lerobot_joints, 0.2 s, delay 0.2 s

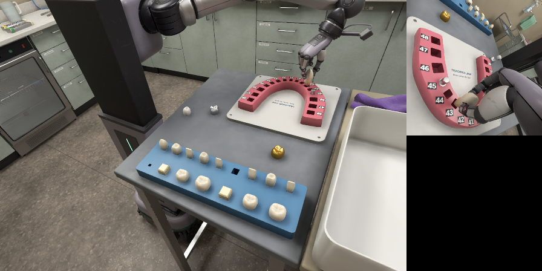R joints 101 39 -82 64 44 -100 121, 162 -592 81, 0 0 -100, -74 67 0, 9, tips 12 24 104, 13 53 105, 6 37 52, -8 36 47. Torso joints 772. Base. Camera -553 -708 477, 58 46 -67, 52 -84 -13
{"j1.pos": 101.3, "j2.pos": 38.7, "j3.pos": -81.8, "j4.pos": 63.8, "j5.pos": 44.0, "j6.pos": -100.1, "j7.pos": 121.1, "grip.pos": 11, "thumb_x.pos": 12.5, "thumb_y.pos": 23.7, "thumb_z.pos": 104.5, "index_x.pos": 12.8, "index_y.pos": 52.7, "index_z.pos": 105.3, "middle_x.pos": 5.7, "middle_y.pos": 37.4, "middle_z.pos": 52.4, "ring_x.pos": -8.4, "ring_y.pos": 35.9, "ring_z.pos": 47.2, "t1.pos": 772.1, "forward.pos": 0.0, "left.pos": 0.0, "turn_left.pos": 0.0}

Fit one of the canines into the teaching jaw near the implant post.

{"j1.pos": 99.9, "j2.pos": 38.2, "j3.pos": -79.9, "j4.pos": 65.1, "j5.pos": 44.5, "j6.pos": -97.6, "j7.pos": 120.8, "grip.pos": 0, "thumb_x.pos": 13.4, "thumb_y.pos": 34.7, "thumb_z.pos": 101.6, "index_x.pos": 14.4, "index_y.pos": 41.7, "index_z.pos": 102.0, "middle_x.pos": 5.7, "middle_y.pos": 37.5, "middle_z.pos": 52.3, "ring_x.pos": -8.3, "ring_y.pos": 35.5, "ring_z.pos": 47.1, "t1.pos": 772.1, "forward.pos": 0.0, "left.pos": 0.0, "turn_left.pos": 0.0}
